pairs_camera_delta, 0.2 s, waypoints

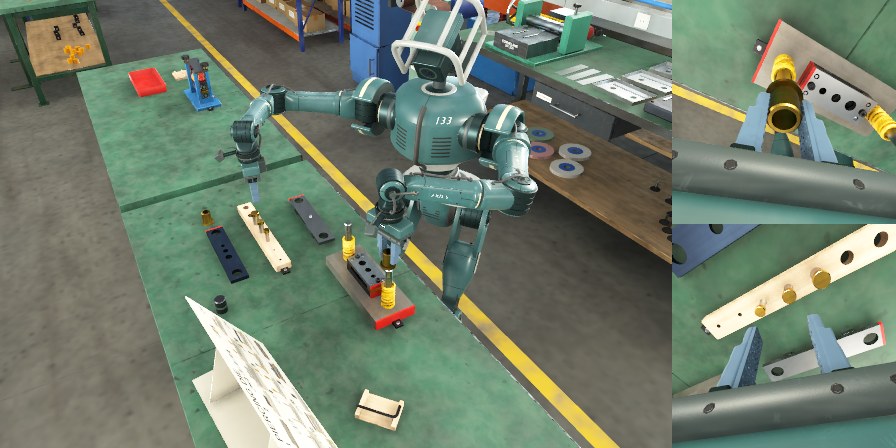R -246 -94 1607, 5 79 61, -21 -59 78, 47. L 131 78 1313, 4 80 60, -67 -43 61, 29. Base. Camera 1067, -4 -79 -61

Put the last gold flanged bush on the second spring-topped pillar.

R: position x=-55 y=-5 z=+31 rotation rx=-0.1 ry=-0.3 rz=+0.2 | L: position x=+0 y=-1 z=+0 rotation rx=-0.1 ry=-0.1 rz=+0.0 grip=-28 | base forward=+0 left=+0 turn_left=+0.0
